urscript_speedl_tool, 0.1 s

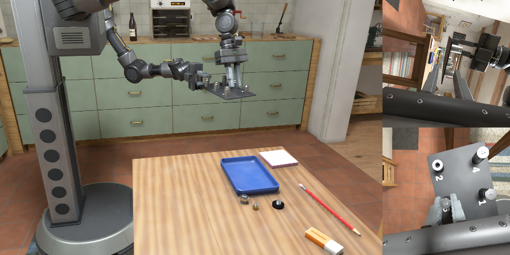R 156 268 1050, 14 94 -31, -90 -1 -44, 19. L 60 287 1161, 43 0 -90, 0 -100 0, 30. Camera 396, 0 38 92, 100 0 0

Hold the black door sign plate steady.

speedl(in_tool([0.000, 0.000, 0.000, 0.00, 0.00, 0.00]), a=5) # right
rq_move(255) # right
speedl(in_tool([0.002, 0.002, 0.125, 0.00, 0.00, 0.00]), a=5) # left
rq_move(185) # left
